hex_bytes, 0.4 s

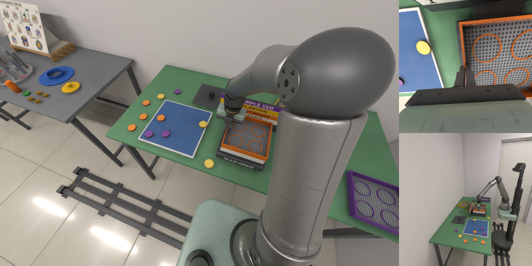R 130 574 423, 0 100 -1, 93 -1 -35, 3. Base. Camera 687, 0 83 56, 100 0 0

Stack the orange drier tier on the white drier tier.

7FE7FD809819802800876800800800
